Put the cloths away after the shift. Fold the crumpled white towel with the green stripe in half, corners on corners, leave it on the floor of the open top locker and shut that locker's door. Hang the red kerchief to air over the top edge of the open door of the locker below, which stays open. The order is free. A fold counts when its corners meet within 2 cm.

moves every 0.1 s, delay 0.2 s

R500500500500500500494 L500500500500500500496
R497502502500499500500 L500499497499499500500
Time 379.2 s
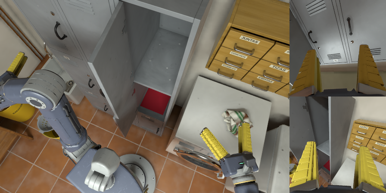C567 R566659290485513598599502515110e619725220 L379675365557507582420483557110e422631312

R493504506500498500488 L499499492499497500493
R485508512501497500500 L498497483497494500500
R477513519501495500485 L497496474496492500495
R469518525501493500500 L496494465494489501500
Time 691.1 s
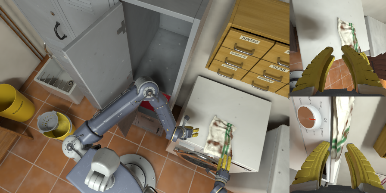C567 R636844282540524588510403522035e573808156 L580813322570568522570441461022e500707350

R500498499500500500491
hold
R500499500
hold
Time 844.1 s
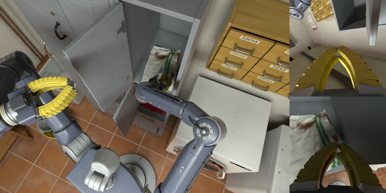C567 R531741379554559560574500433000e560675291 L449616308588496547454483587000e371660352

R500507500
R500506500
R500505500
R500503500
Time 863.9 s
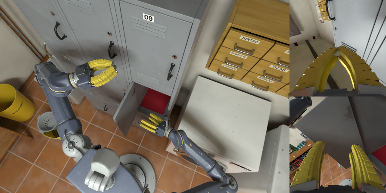C567 R499788335419521555556559559076e607785241 L469661351596482523477500597000e362724383

L498493504499500496500e495502497
L497491505499500495500e492502496
L495488507499500493500e490503495
L494487509499501492500e489506494
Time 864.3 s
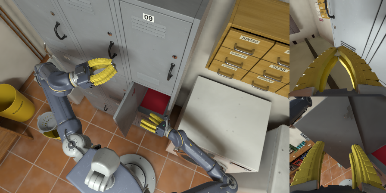C567 R500788335419521555556559559076e607785241 L469659352595479523477503597000e360724383

L492486510500501491500e487506493
L490484510500501490500e485506491
L489484510501501490500e484506490
L488484511502502490500e483507489
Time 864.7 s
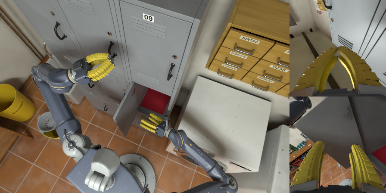C567 R500788335419521555556559559076e607785241 L466653356592468523478506597000e355727380

L486484511503502490500e482507488
L484485511504502490500e481507487
L484487509505502490500e481507485
L484490508507502491500e480506484
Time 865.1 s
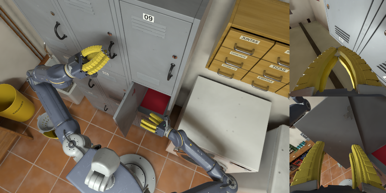C567 R500788335419521555556559559076e607785241 L461647360588456520481507598000e349729376

L484494506508503493500e479506483
L484498504509503496500e479505481
L484502503510503498500e479504480
L486508502511503500500e479504479
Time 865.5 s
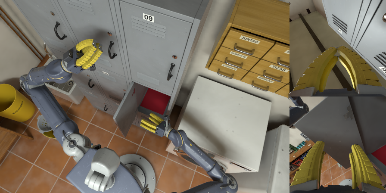C567 R500788335419521555556559559076e607785241 L454643364582443511486498599000e339732368

L488514502511503502500
L490520501511503505500
L491526501511503508500
L491533501511503512500e481500475
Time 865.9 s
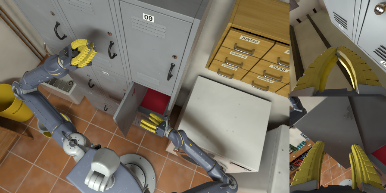C567 R500788335419521555556559559076e607785241 L448647365583444498490482598000e330733358

L492539502509503515500
L491543504507503517500
L491549506506502519500
L488552507505501520500e485496474
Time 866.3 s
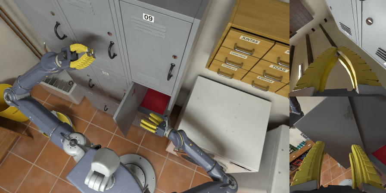C567 R500788335419521555556559559076e607785241 L444661366591460488499468595000e322732348

L486553508502501521500e487497476
L483554509500501523500e489495477
L480555509499500524500e489493477
L476553508497499523500e490493477
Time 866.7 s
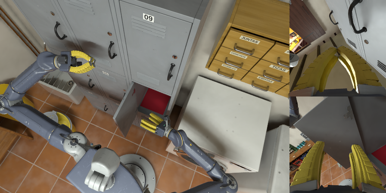C567 R500788335419521555556559559076e607785241 L439683369598487484510464593000e316731337

L474551508496498522500e491493478
L473548507495498522500e493493481
L472544505494498521500e494493482
L471540503493497519500e495493483
